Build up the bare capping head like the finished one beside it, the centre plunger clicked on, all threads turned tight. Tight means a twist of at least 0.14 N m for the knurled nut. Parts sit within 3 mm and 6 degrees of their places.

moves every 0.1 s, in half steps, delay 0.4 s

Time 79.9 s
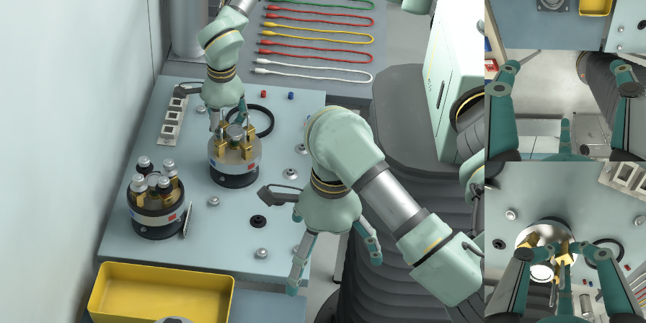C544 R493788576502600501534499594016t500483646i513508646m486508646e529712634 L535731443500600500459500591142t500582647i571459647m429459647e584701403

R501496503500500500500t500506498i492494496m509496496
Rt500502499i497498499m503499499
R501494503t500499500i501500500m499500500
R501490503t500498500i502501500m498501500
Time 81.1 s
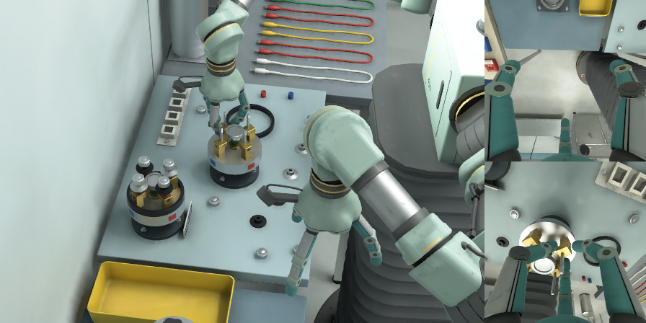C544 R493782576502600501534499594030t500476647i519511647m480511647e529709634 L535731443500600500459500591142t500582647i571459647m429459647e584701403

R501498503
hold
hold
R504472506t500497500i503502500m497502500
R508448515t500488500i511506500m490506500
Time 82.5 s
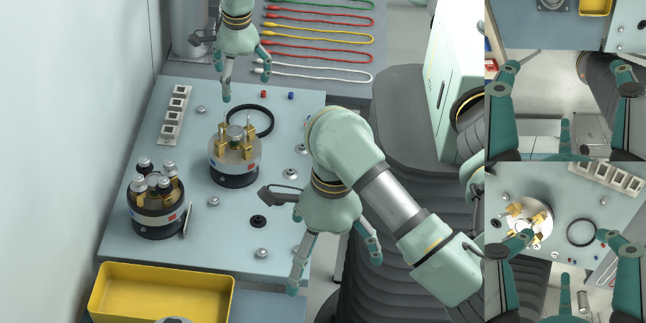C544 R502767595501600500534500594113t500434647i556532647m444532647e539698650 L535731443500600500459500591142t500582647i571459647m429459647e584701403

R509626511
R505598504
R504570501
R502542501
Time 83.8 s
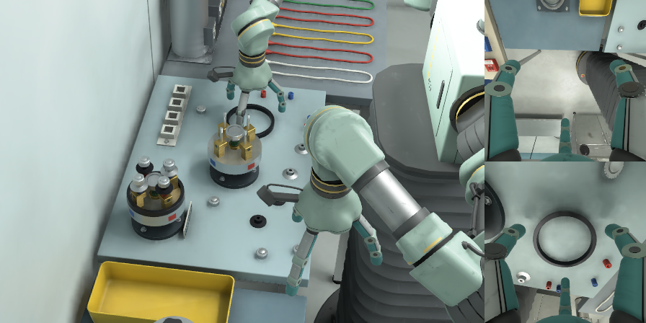C544 R509804609500600500534500594133t500426646i565537647m435537647e548720662 L535731443500600500459500591142t500582647i571459647m429459647e584701403

R502514501t500501500i496498500m504497500
Rt500501500i496498500m504497500
Rt500503500i496498500m501500500
R502498501t500504500i496498500
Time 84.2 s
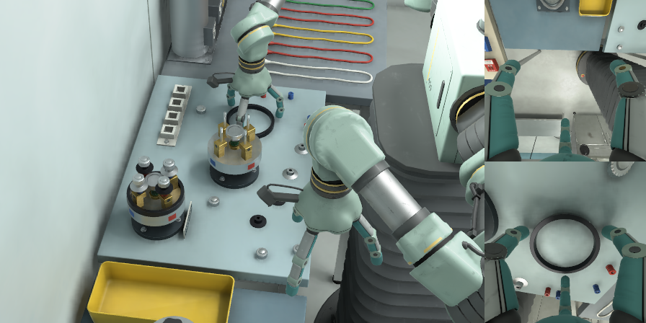C544 R508808609500600500533500594122t500431646i560535647m440535647e547722662 L535731443500600500459500591142t500582647i571459647m429459647e584701403

Rt500504500i501500500
Rt500502501i496498501m506497501
Rt500506501i489494501m513493501
Rt500510501i482490501m518489501
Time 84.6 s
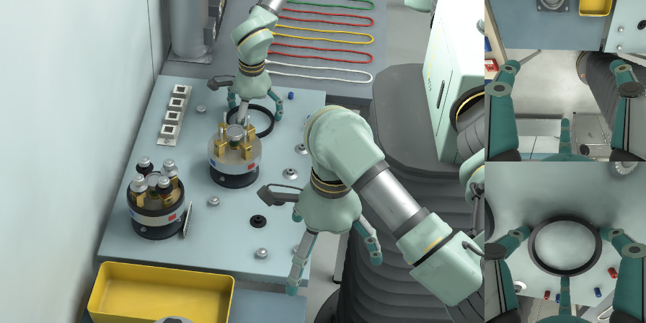C544 R508810609500600500533500594116t500434646i557533646m442533646e547724661 L535731444500600500459500591142t500582647i571459647m429459647e584701403

Rt500511501
R502496501
R502490501
R502478501
R502448501m517492501
R502416501
R501378496
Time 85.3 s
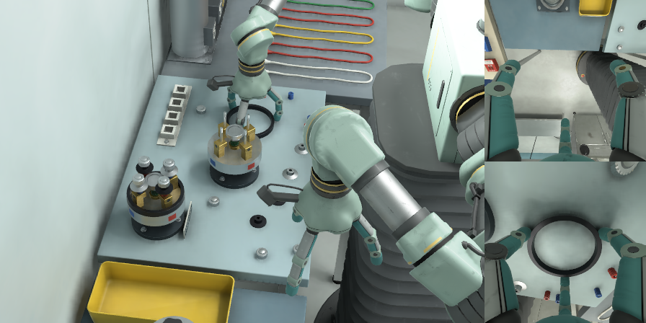C544 R508810609500600500533500594113t500435647i555532647m444531647e547724661 L535731444500600500459500591142t500582647i571459647m429459647e584701403

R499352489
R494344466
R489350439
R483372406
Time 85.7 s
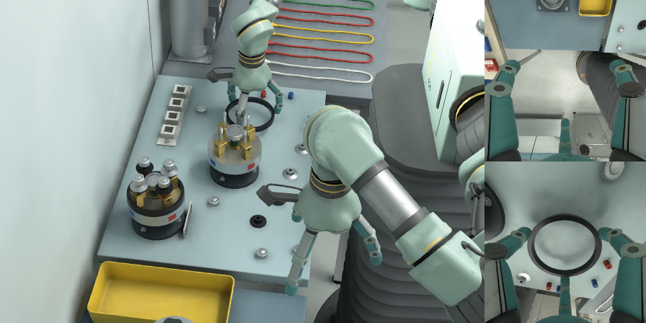C544 R508802609500600500534500594113t500435647i555531647m444532647e548720662 L535731444501600500459500591142t500582647i571459647m429459647e584701403

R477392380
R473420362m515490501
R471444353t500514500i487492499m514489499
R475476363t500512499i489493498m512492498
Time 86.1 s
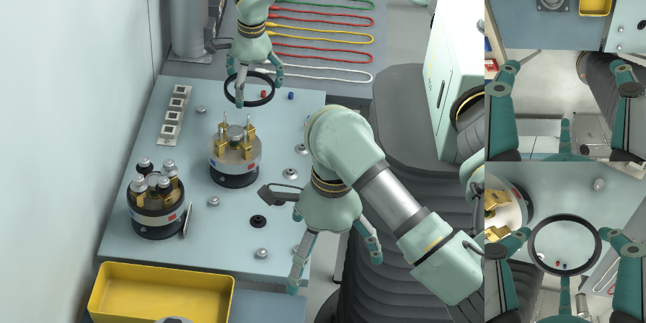C544 R507778603500600500533500594112t500434647i555532647m445532647e547707661 L535731444500600500459500591142t500582647i571459647m429459647e584701403

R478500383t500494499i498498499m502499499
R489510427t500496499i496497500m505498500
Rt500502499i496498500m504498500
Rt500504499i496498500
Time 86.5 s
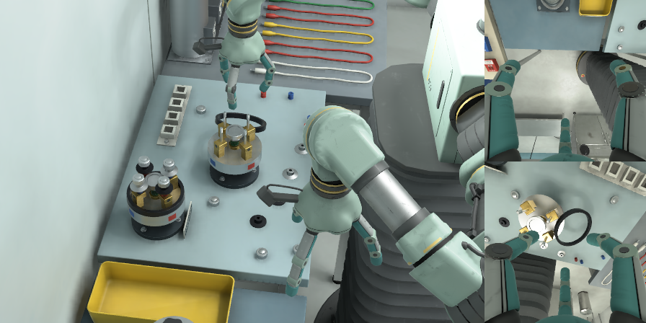C544 R502765581500600500533500594078t500448648i538522647m461522647e537699646 L535731443500600500459500591142t500582647i571459647m429459647e584701403

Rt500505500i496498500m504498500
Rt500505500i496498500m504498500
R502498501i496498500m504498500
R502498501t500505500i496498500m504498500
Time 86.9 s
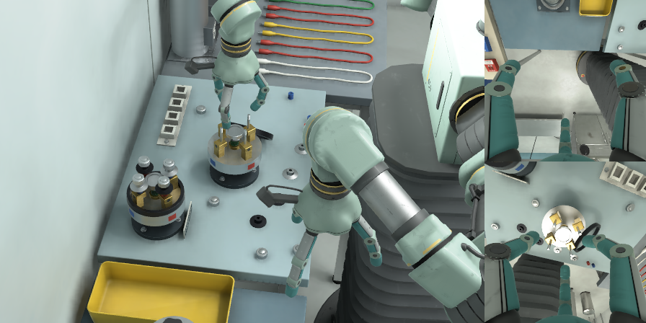C544 R500766569500600500534499594069t500449646i533519646m467519647e530699632 L535732443501600500459500591142t500582647i571459647m429459647e584701403

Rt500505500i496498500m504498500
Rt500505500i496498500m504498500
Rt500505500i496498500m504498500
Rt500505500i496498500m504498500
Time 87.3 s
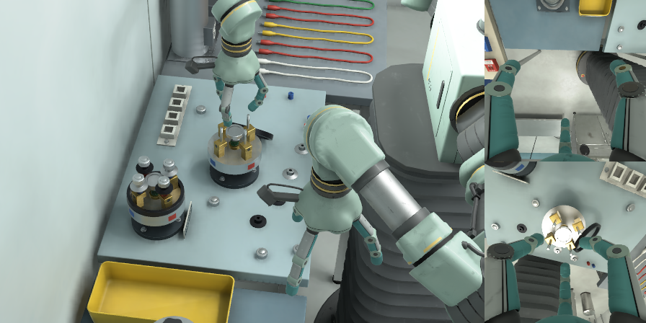C544 R500766569500600500534500594058t500454646i528517646m471517646e530699632 L535731443500600500459500591142t500582647i571459647m429459647e584701403

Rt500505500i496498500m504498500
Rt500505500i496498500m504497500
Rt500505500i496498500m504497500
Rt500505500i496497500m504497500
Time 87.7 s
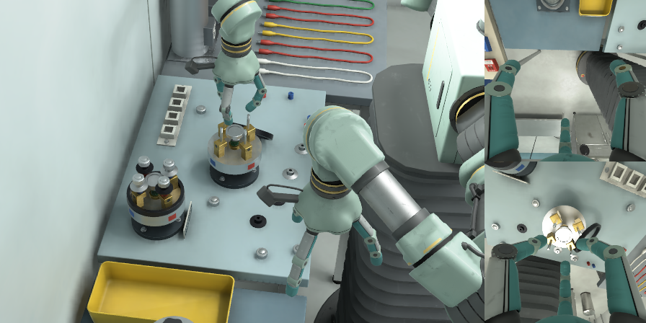C544 R500766569500600500533500594048t500460646i524514646m476514646e530699632 L535731443500600500459500591142t500582647i571459647m429459647e584701403

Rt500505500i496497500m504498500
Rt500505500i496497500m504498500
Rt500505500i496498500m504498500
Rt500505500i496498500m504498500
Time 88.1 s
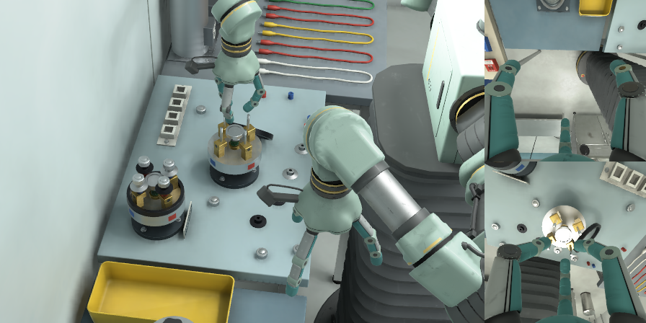C544 R500766569500600500534500594037t500466646i520512646m480511646e530699632 L535731443500600500459500591142t500582647i571459647m429459647e584701403

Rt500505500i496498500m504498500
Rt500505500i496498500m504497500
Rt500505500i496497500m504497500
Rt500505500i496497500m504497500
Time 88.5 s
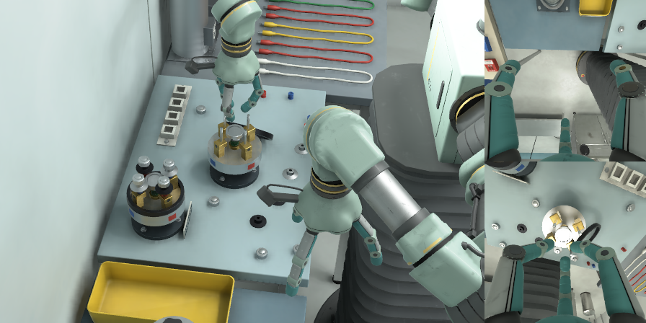C544 R500766569500600500533500594027t500472646i516509646m484509647e530699632 L535731443500600500459500591142t500582647i571459647m429459647e584701403

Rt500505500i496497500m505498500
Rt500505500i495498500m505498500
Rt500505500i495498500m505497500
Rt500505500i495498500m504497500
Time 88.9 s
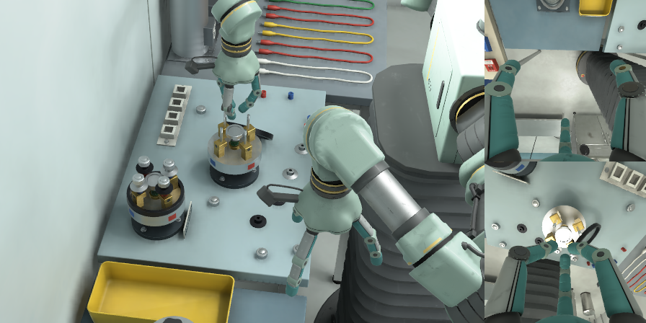C544 R500766569500600500533500594015t500479646i511506647m489506647e530699632 L535731443500600500459500591142t500582647i571459647m429459647e584701403

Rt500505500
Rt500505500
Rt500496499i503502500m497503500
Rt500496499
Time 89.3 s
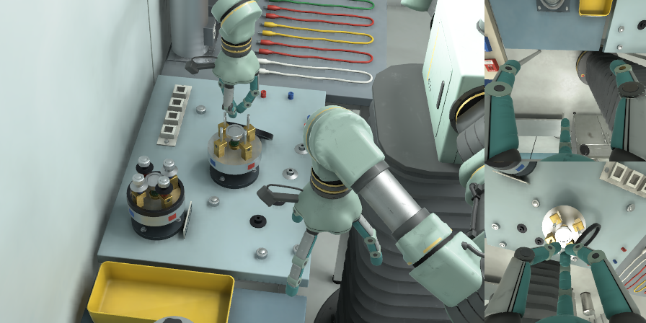C544 R500766569500600500533500594006t500484647i507504647m493504647e530699632 L535731443500600500459500591142t500582647i571459647m429459647e584701403

Rt500490503i506504502m494504502
Rt500490503i507505503m493505503
Rt500490503i507505503m493504503
Rt500490503i507504503m493504503
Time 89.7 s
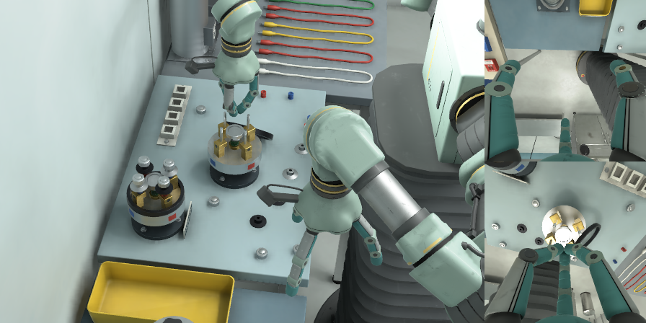C544 R500766569500600500533500594004t500487646i507504648m492504648e530699632 L535731443500600500459500591142t500582647i571459647m429459647e584701403

Rt500490502i508504502m493504502
Rt500489502i508504502m493504502
Rt500489501i508504502m492505502
Rt500489501i508505502m492505502
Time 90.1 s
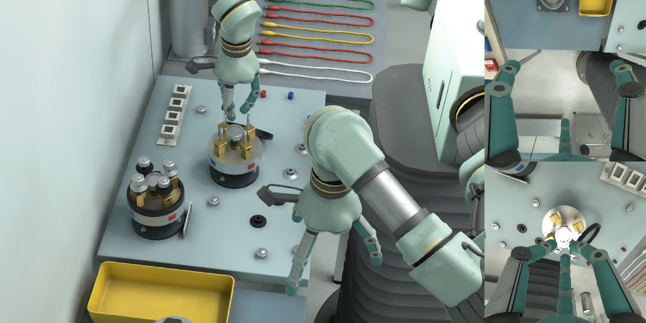C544 R500766569500600500533500594023t500475649i515509651m485509651e530699632 L535731443500600500459500591142t500582647i571459647m429459647e584701403

Rt500489500i508505501m492505501
Rt500489500i508505501m493504501
Rt500489500i508505501m493504501
Rt500489499i508505500m493504500
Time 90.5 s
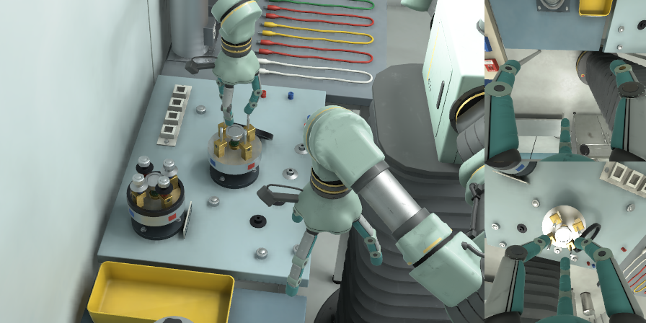C544 R500766569500600500533500594046t500462652i524513653m476514654e530699632 L535731443500600500459500591142t500582647i571459647m429459647e584701403

Rt500489499i507504500m494503500
Rt500489499i506503500m495503500
Rt500489498i507504500m494504500
R503498505t500489498i506504500m494503500
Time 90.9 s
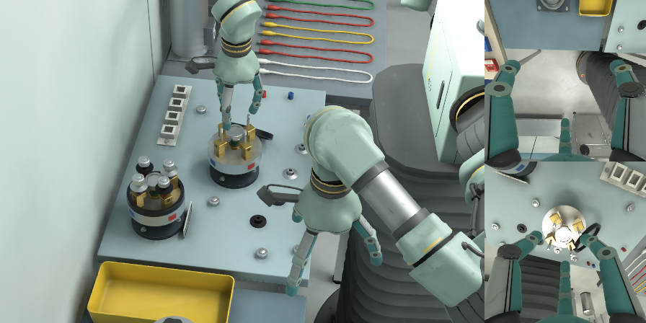C544 R500766569500600500533500594069t500448652i533519655m468519655e530699632 L535731443500600500459500591142t500582647i571459647m429459647e584701403

Rt500489497i505503499m495503499
Rt500491497i505503499m495503499
Rt500493498i505503499m495503499
Ri506503499m494503499
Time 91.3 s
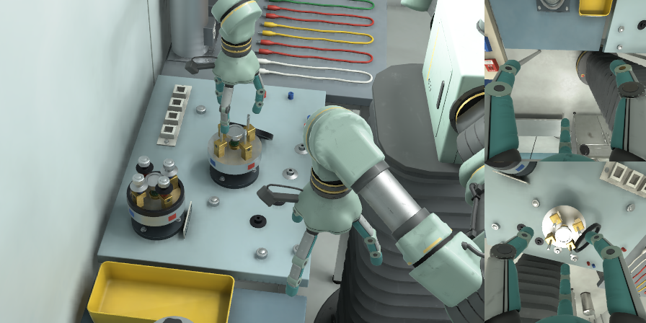C544 R500766569500600500533500594089t500435650i541523655m461522655e530699632 L535731443500600500459500591142t500582647i571459647m429459647e584701403

Ri506503499m494503499
R503498503t500501500i516509495m483510495
R509498522i517510493m482511493
R516498546497500501500m485509494
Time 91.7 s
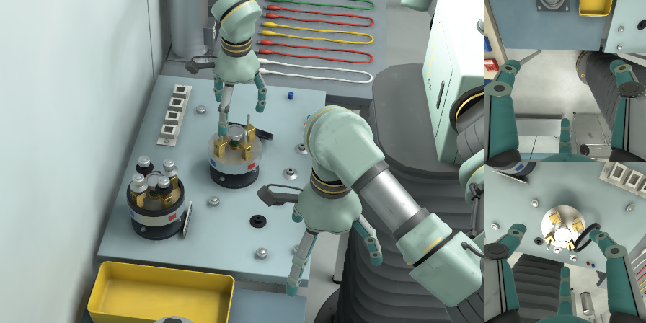C544 R500767569500600500533500594105t500424647i546527654m456526654e530699633 L535731443500600500459500591142t500582647i571459647m429459647e584701403

R525504570491502503500 L503496503
R531514584478504508500
R532524587467506510500
R530532580458506513500
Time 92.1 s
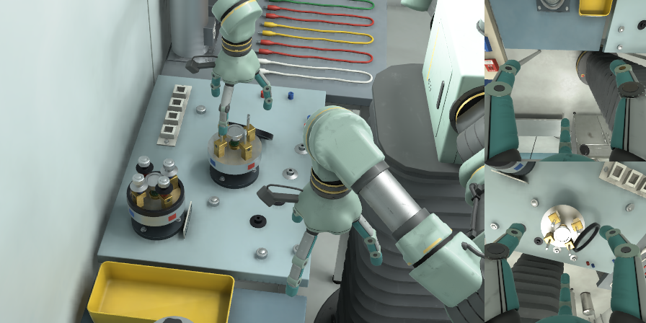C544 R500767570500600500533500594128t500424647i561535649m440535649e530699633 L535731443500600500459500591142t500582647i571459647m429459647e584701403

R527536570453506514500
R524542561451508515500
R522544554448508516500
R521548549446508516500
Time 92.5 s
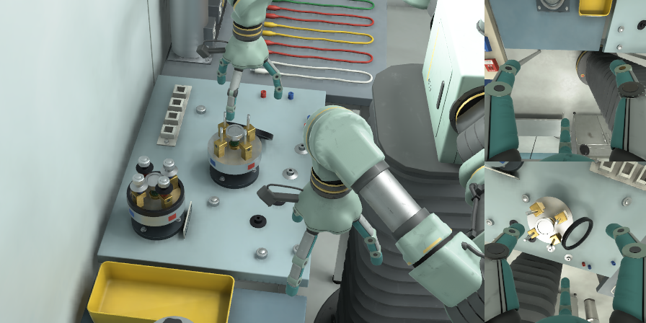C544 R505769583496599488535512593136t500424647i566538646m435538647e538703649 L535731444500600500459500591142t500582647i571459647m429459647e584701403

R521552545446506516500
R518556540447506514500
R514562532449506512500
R509566524456506511500
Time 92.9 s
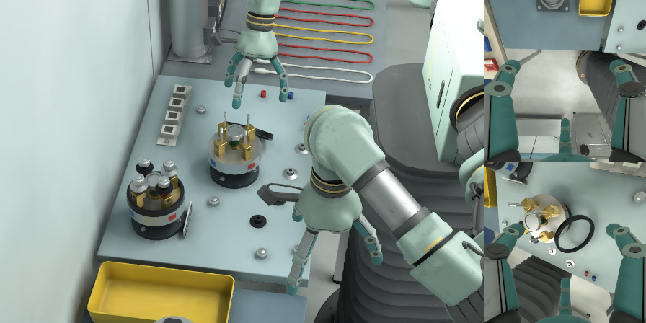C544 R508776591487592462536540584136t500424647i566538646m435538647e555716669 L535731444500600500459500591142t500582647i571459647m429459647e584701403

R504562512468506508500
R499550502481504506500
R499536496
R501522492
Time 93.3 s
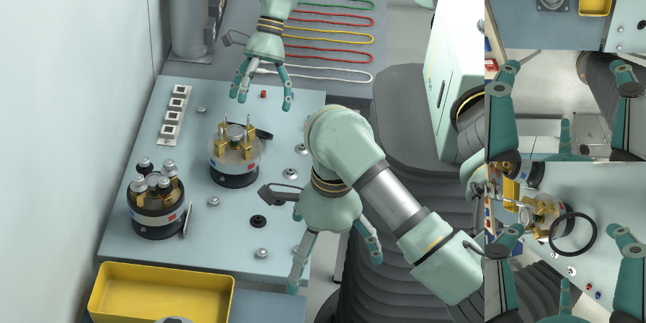C544 R510785597480575438535565567136t500424647i566538646m435538647e573728679 L535731444500600500459500591142t500582647i571459647m429459647e584701403

hold
hold
hold
R503498499
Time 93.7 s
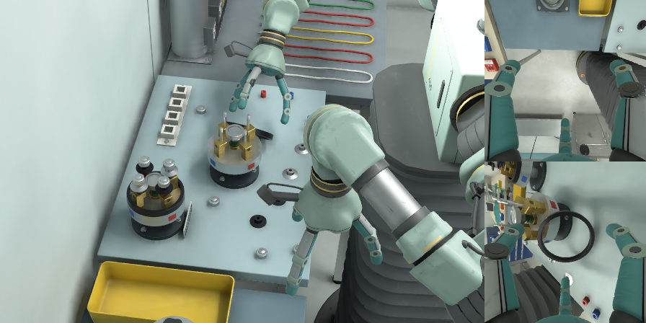C544 R510793597476567430534573559136t500424647i566538646m435538647e578734681 L535731444500600500459500591142t500582647i571459647m429459647e584701403

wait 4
R501496498
hold
hold
hold
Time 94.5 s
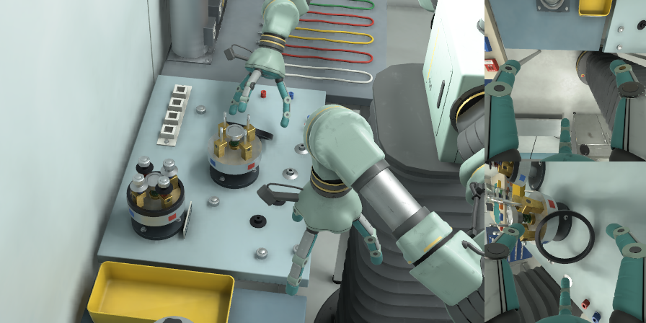C544 R510794597476567430534573559136t500424647i566538646m435538647e578735680 L535731444500600500459500591142t500582647i571459647m429459647e584701403

R499506491
R496514482497500501500
R492522474
R493524472
R493520477
R496516480
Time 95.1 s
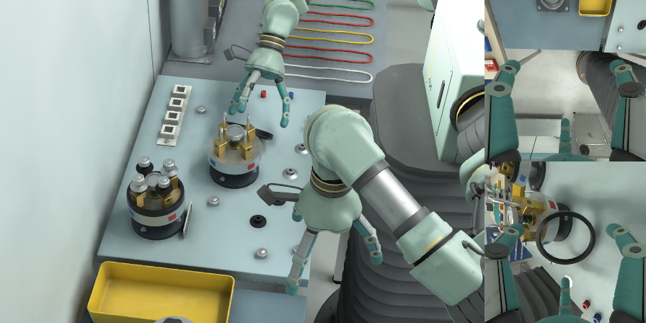C544 R510795596476567430534573559136t500424647i566538646m435538647e577735680 L535731444500600500459500591142t500582647i571459647m429459647e584701403

R498510489
hold
hold
hold
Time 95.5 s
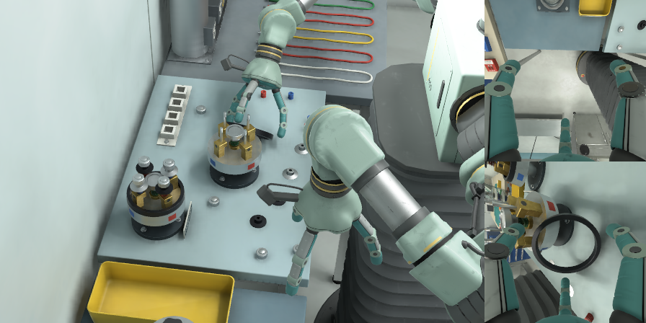C544 R508798591476566429534574558136t500424647i566538646m435538647e574738678 L535731444500600500459500591142t500582647i571459647m429459647e584701403

R501498498t500505500i496497501m503498500
R501500496i495497501m504498500
Ri495497500
Rt500502500i496498500m504498500
Ri497498500m504498500
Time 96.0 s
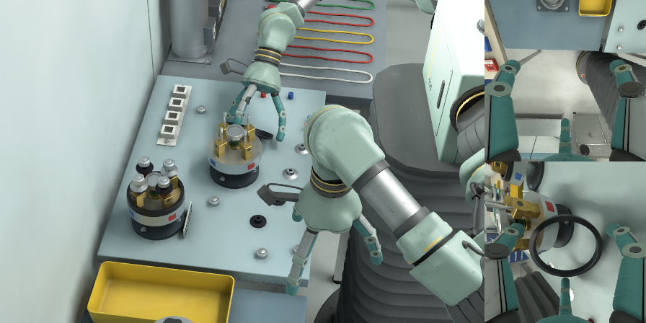C544 R508800590476566429534574558136t500424647i566538646m435538647e573739677 L535731444500600500459500591142t500582647i571459647m429459647e584701403

R502498501t500502500i496498500m504498500
Rt500503500i496498500m504498500
Rt500503500i496498500m504498500
Rt500503500i501500500m499500500
Rt500503499i501501500m499500500
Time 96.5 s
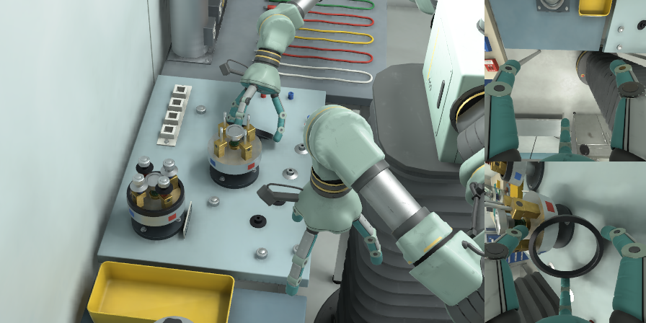C544 R508800590476566429534574558122t500430647i559534647m441534647e572740676 L535731444500600500459500591142t500582647i571459647m429459647e584701403

Rt500503499
Rt500503500
Rt500503500
Rt500500501i498499500m502499500
Rt500506501i491495501m509495501
R503494505t500511501i483490501m517490501
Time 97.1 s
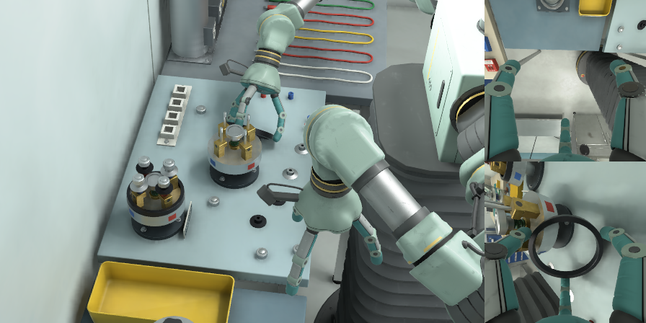C544 R508800590476566429534574558117t500435647i558533647m442534647e572740676 L535731444500600500459500591142t500582647i571459647m429459647e584701403

R506490508t500514500i481489501m519489501
R506472515
R509448518
R509424518507500498500i482489501m518489501
R509408516516500495500e494440511
R506406508527500490500e473434499
R502412501536500487500e453428488
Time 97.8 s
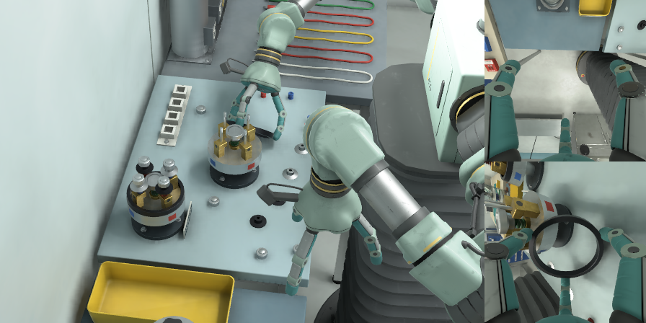C544 R508799591476566429534574558112t500438647i556533647m444533647e573739677 L535731444501600500459500591142t500582647i571459647m429459647e584701403

R500424494544500483500e435434474
R498432489550500483500e419432460
R495442484553500482500e403430442
R494446481554500482500
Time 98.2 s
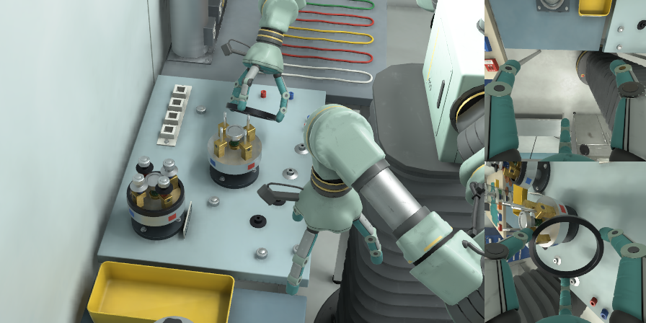C544 R509789593477570433535571561112t500438647i556533647m444533647e574731679 L535731444500600500459500591142t500582647i571459647m429459647e584701403

R493450477555500481500
R493452472555500481500
R489456465553500482500
R486458455549500485500
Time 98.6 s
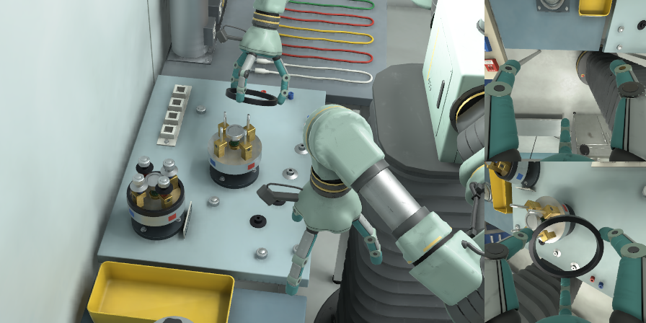C544 R509776593485588454541548578112t500438647i556532647m444533647e562720674 L535731444501600500459500591142t500582647i571459647m429459647e584701403

R482462441537500489500
R478468427523500493500
R475486418
R474506415m517488501
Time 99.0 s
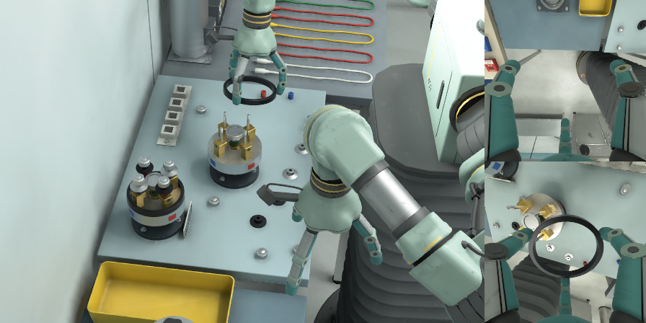C544 R507769589495598483544517588112t500438647i556532647m444533647e546707660 L535731444500600500459500591142t500582647i571459647m429459647e584701403

R477520429
R484528448
R491524470
R497518484
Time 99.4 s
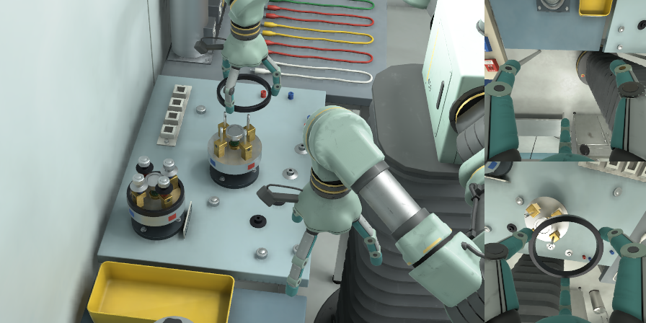C544 R504765579500600500545500589112t500437647i556532647m444532647e535699642 L535731443500600500459500591142t500582647i571459647m429459647e584701403

R500510494
hold
hold
hold
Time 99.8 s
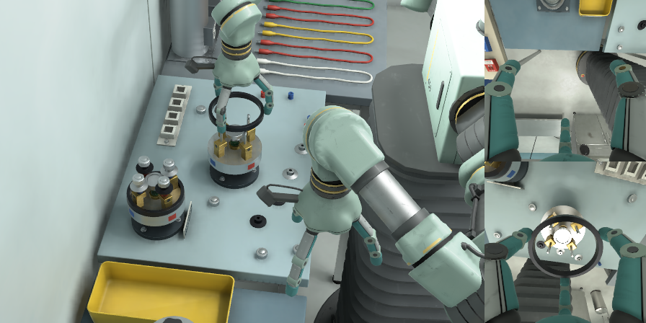C544 R500769569500600501545499589112t500437647i555532647m443531647e529701632 L535731443500600500459500591142t500582647i571459647m429459647e584701403

hold
hold
Rt500514500i484489500
R503496503
hold
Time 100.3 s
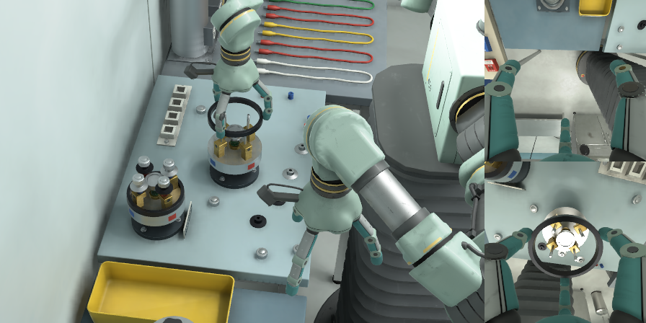C544 R500771568500600500545500589112t500437647i555532647m443531647e529702631 L535731443500600500459500591142t500582647i571459647m429459647e584701403

hold
R503510503
R503524503
R503538503
R503542503
R503536503
R503528503
R502522501
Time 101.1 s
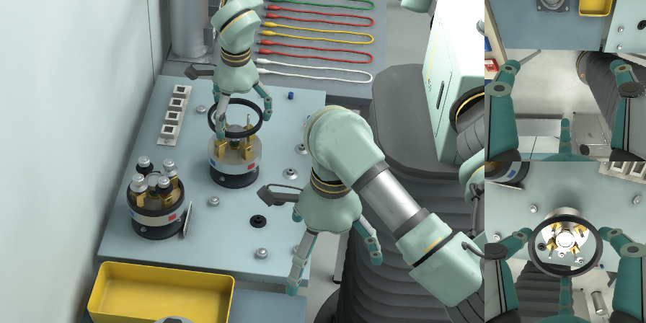C544 R500772568500600500545500589112t500437647i556531647m444531647e529703632 L535731443500600500459500591142t500582647i571459647m429459647e584701403

R502520501
R502518501
R503514503
R503508503
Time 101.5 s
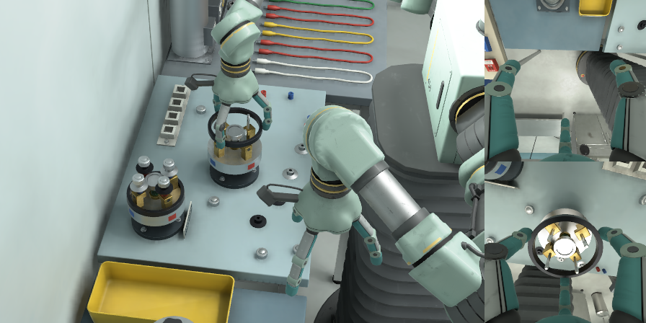C544 R500779568500600500545500589112t500437647i556531647m444531647e528708632 L535731443500600500459500591142t500582647i571459647m429459647e584701403

hold
hold
hold
R502498501
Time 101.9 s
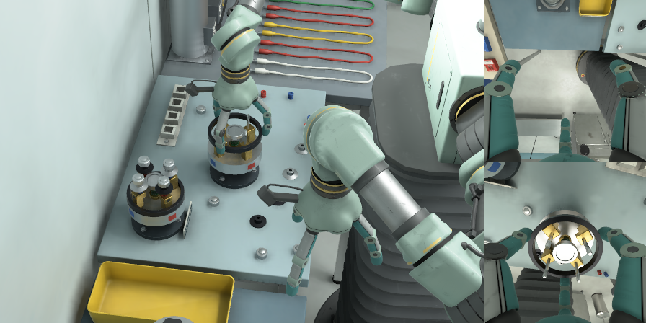C544 R500782568500600500545500589112t500437647i556531647m444531647e528710631 L535731443500600500459500591142t500582647i571459647m429459647e584701403

R502508501
R502522501
R503532503
R503536503
R503528503
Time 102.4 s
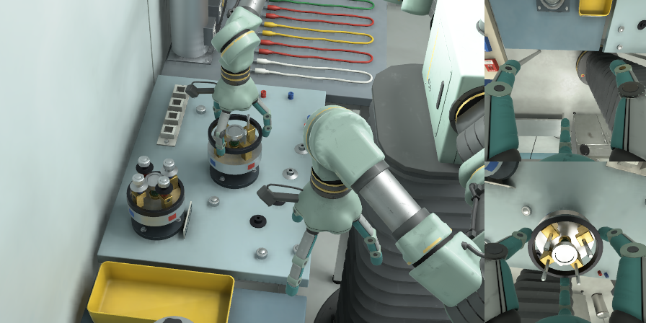C544 R500783568500600500545500589112t500437647i556531647m444531647e528711632 L535731443500600500459500591142t500582647i571459647m429459647e584701403

R504518501
hold
hold
hold
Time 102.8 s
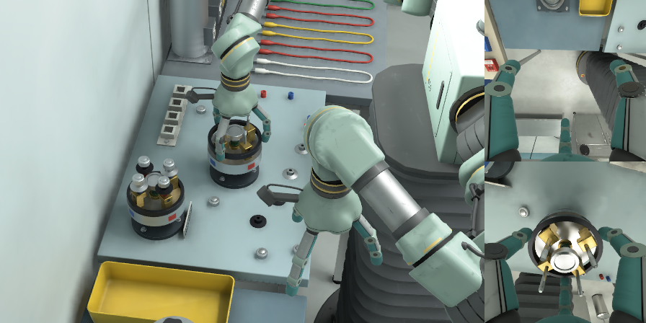C544 R500788568500600500545500589112t500437647i556531647m444531647e528714631 L535731443500600500459500591142t500582647i571459647m429459647e584701403

hold
Rt500507501i492494501m509495501
R501492503t500501500i500500501m500500501
R501476503t500498500i501501500m499501500
